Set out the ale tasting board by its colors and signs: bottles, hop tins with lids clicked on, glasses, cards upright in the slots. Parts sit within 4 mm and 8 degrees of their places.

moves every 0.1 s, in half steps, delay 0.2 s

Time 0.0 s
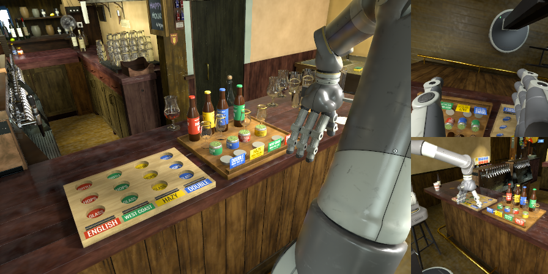C528 R579600423500600500426500432152t500408676i530590678m500590678r470590678e564504329

hold
R500494500
R500480500e500482500
R500464500e500464500
R500454500e498456499
R500452500e498458499
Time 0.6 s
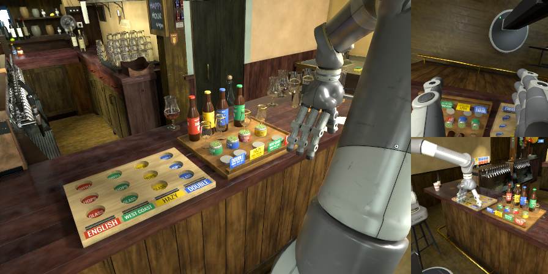C528 R578597423500600500426500432152t500408676i530590678m500590678r470590678e564502329

R500456500e500460500
R500466500e502460501
R500480500e503468503
R500494500
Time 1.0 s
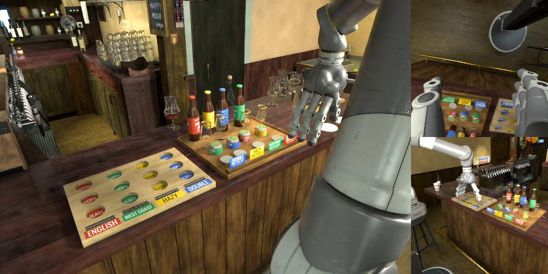C528 R579587423500600500426500432152t500408676i530590678m500590678r470590678e563493329

hold
hold
hold
hold
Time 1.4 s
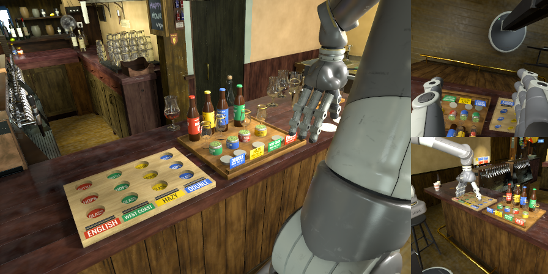C528 R579586423500600500426500432152t500408676i530590678m500590678r470590678e564489329

B500500498
B500500491
B500500482
B500500472
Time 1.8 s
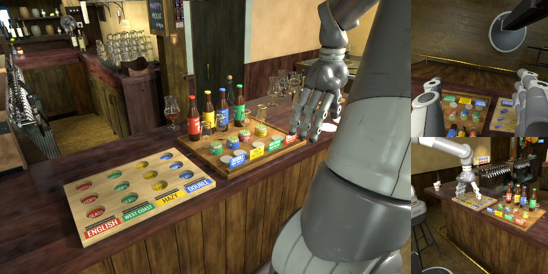C528 R579585423500600500426500433152t500408676i530590678m500590678r470590678e564489329

R502500499 B500500463
B500500455
B500500447
B500500441
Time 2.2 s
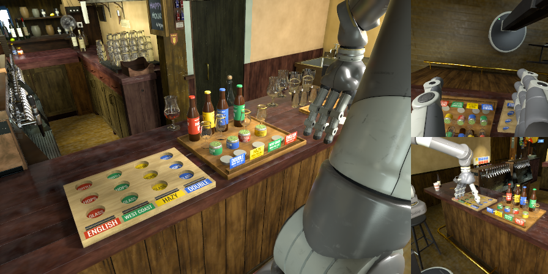C528 R591585419500600500420500440152t500408676i530590678m500590678r470590678e567489328

B500500435
R502498500 B500500430
B500500426
B500500423
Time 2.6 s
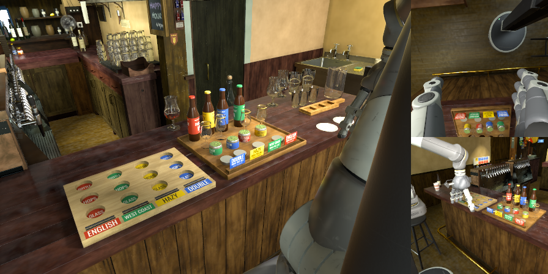C528 R615585409500600500410500456152t500408676i530590678m500590678r470590678e573489324

R500500498 B500500422
B500500421
B500500422
R500500500 B500500423
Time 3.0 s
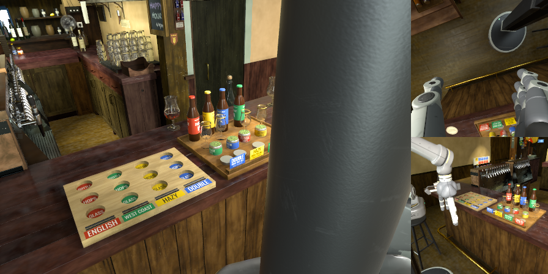C528 R641585390500600500402500479152t500408676i530590678m500590678r470590678e579489317

B500500426
B500500431
B500500436
R498500501 B500500442
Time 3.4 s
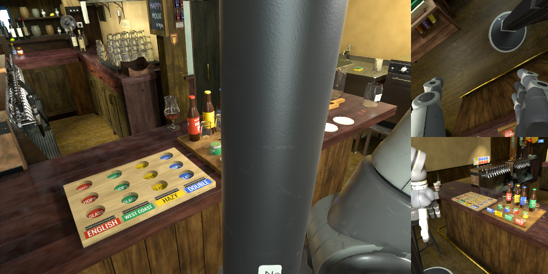C528 R661585365500600500400500503152t500408676i530590678m500590678r470590678e584489309

B500500449
B500500457
B500500465
R498498501 B500500474
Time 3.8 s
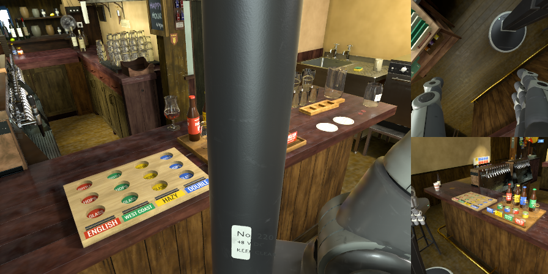C528 R671585345500600500402500520152t500408676i530590678m500590678r470590678e586489303

B500500483
R498500504 B500500492
B505500499
B514500501
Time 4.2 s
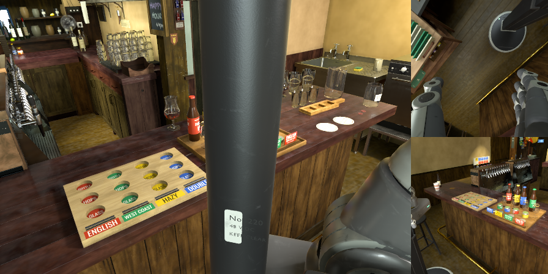C528 R675585336500600500404500527152t500408676i530590678m500590678r470590678e587489299

B525500501
B536500500
B546500500
B554500500
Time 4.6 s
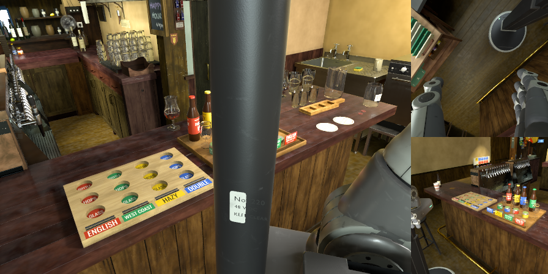C528 R676585344500600500404500527152t500408676i530590678m500590678r470590678e589489305

B559500500
B562500500
B564500500
B563500500
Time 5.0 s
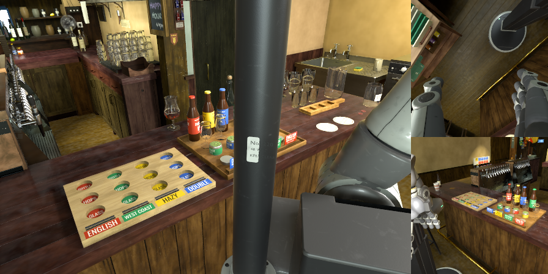C528 R683585368500600500404500527152t500408676i530590678m500590678r470590678e595489327

B559500500
B554500500
B548500500
B539500500
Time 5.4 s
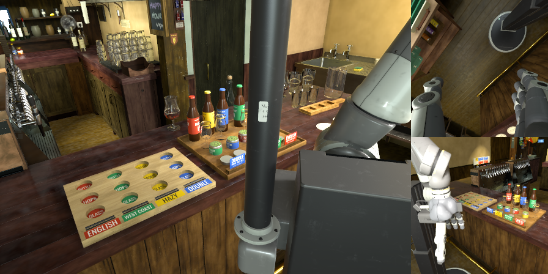C528 R691585395500600500404500527152t500408676i530590678m500590678r470590678e602489354

B528500500
B517500500
B506500501
B500500508
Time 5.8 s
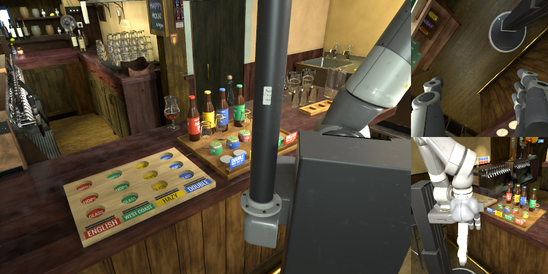C528 R695585410500600500404500527152t500408676i530590678m500590678r470590678e607489371

B499500520
B500500534
R498500507 B500500547
B500500557
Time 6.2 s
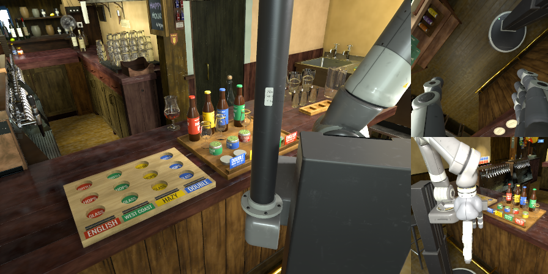C528 R693585415500600500403500523152t500408676i530590678m500590678r470590678e607489374

B500500564
B500500569
B500500572
R499500503 B500500573
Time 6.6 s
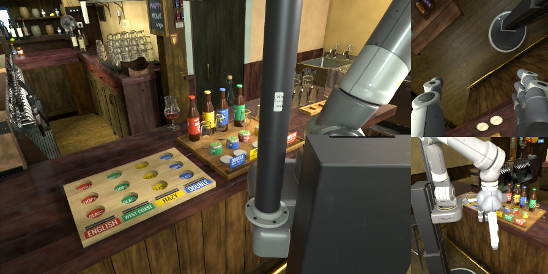C528 R684585434500600500400500507152t500408676i530590678m500590678r470590678e606489380

B500500570
B500500564
B500500556
R501500498 B500500547
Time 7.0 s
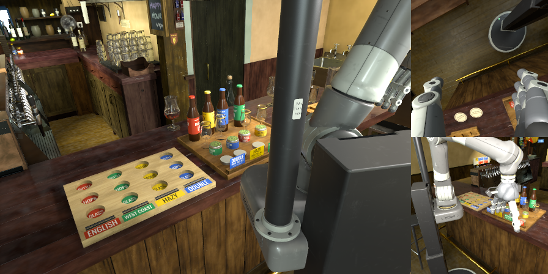C528 R664585461500600500402500483152t500408676i530590678m500590678r470590678e602489388

B500500535
B500500522
R502500500
R504500499
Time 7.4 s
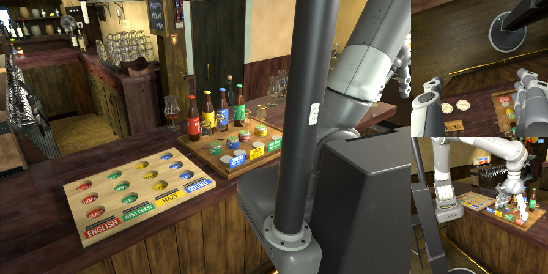C528 R651585472500600500405500470152t500408676i530590678m500590678r470590678e598489393

hold
hold
hold
E502500
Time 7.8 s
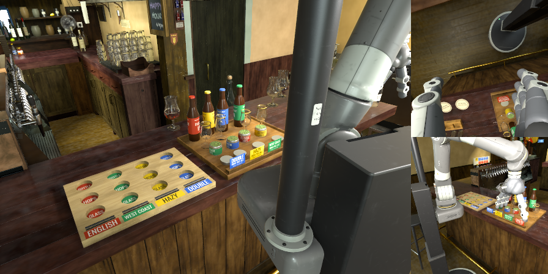C528 R650585472500600500405500469152t500408676i530590678m500590678r470590678e598489393

E518502
E548506
E580510
E603513
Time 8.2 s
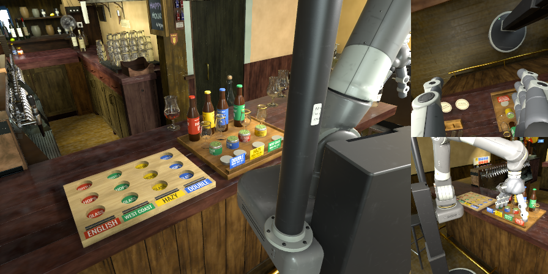C528 R650585472500600500405500469152t500408676i530590678m500590678r470590678e598489393

E609514
E596512
E566509
hold
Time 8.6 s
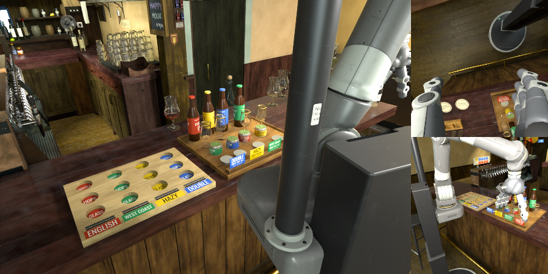C528 R650585472500600500405500469152t500408676i530590678m500590678r470590678e598489393

hold
hold
hold
hold
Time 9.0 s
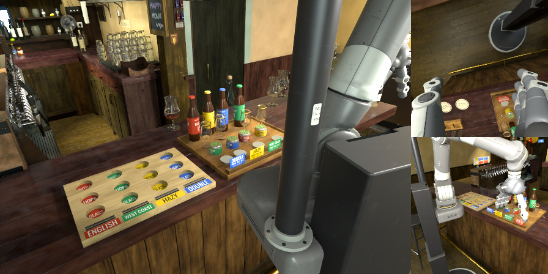C528 R650585472500600500405500469152t500408676i530590678m500590678r470590678e598489393

hold
R479496501500502500500
R453490503500504500500
R426484505500504500500
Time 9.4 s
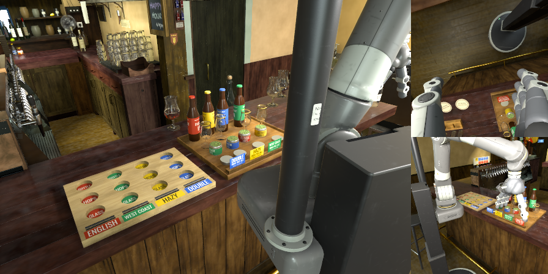C528 R650585472500600500405500470152t500408676i530590678m500590678r470590678e598489393

R407482507500506500500
R397480508500508500500
R393478508500508500500
R391478507499508502500
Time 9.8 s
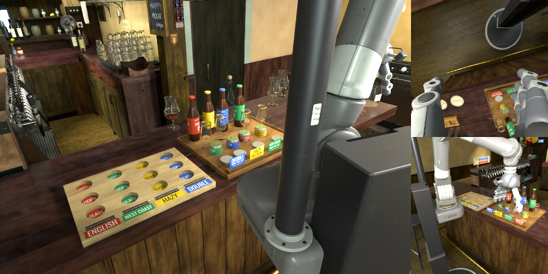C528 R635582473500600500404500473152t500408676i530590678m500590678r470590678e586485392

R391478508499508502500
R393478508499508502500
R393478508499508502500
R393478508499506502500
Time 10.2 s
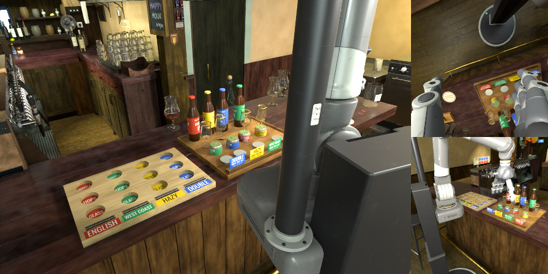C528 R608577475501600500402501480152t500408676i530590678m500590678r470590678e568482390

R393478508499506502500
R393478508499508502500
R394478509499508502500
R392478510499508502500
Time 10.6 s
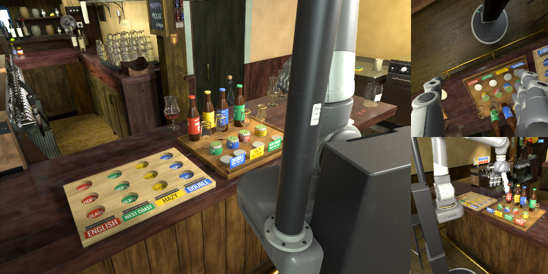C528 R584572477501600500401501486152t500408676i530590678m500590678r470590678e555483386

R393478508499508502500
R393478508502506501500e500500491
R394478509502506501500e515498496
R393480508499508502500e518498509
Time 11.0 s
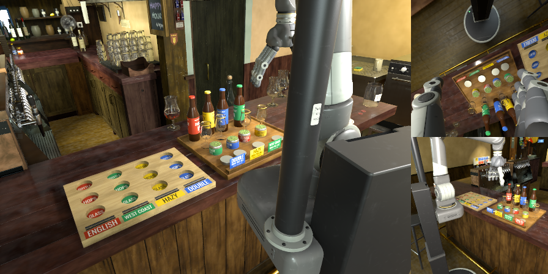C528 R560567479501600500400501492152t500408676i530590678m500590678r470590678e549483383

R394480509499508502500
R396480510501508503500
R404480508501506503500
R428484506499504502500
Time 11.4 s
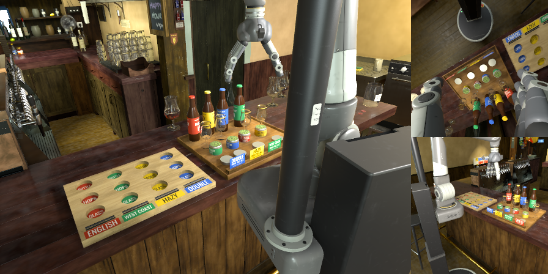C528 R535562481501600500400501498152t500408676i530590678m500590678r470590678e553483384

R452490507499504502500
R477496506
hold
hold
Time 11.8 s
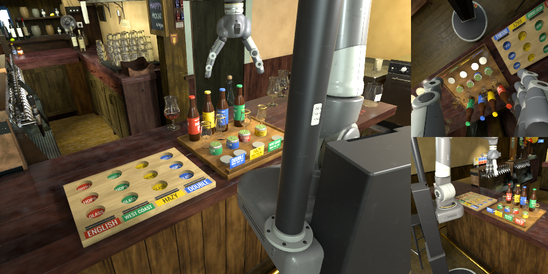C528 R521559482501600500400501502152t500408676i530590678m500590678r470590678e565483394

R500500500
hold
hold
hold
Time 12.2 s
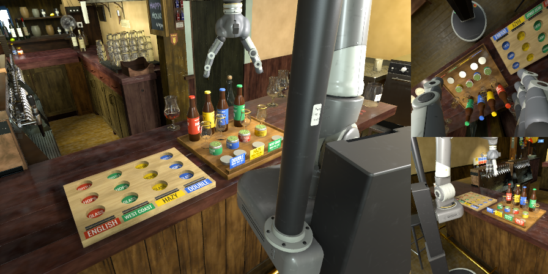C528 R521559482500600500400500502152t500408676i530590678m500590678r470590678e566483395

hold
R491504513502498501500t500504500i500496500m500496500r500496500
R478512529504494502500t500512500i500488500m500488500r500488500
R468524549508492502500
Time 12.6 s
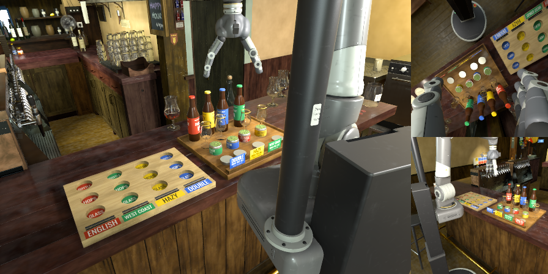C528 R521559482500600500400500502152t500408676i530590678m500590678r470590678e566483395

R458532562510490503500t500510499i500490499m500490499r500490499
R447536570510488503500t500508499i500490499m500490499r500490499
R442542576512486504500t500507500i500489500m500489500r500489500
R440544579512486504500t500506500i500488500m500488500r500488500e497542590
